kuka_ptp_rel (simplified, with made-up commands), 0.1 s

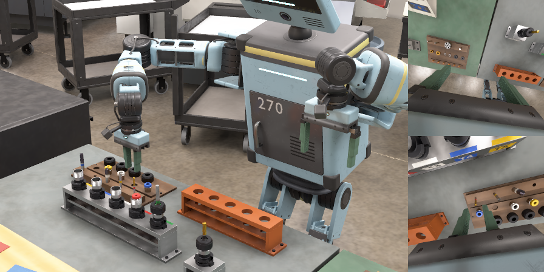R joints 106 63 -109 110 88 -76 47, 417 -340 130, -1 0 -100, 0 -100 0, 30. L joints 130 55 -96 90 -73 107 -143, 457 357 401, 0 0 -100, 0 -100 0, 110. Torso joints 505. Base. Camera 1644 998 1021, -70 -59 -40, -65 76 0

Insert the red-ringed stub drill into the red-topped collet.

R: PTP_REL {A1 -1.23, A2 -0.18, A3 -0.27, A4 -0.19, A5 -0.95, A6 1.12, A7 0.22}
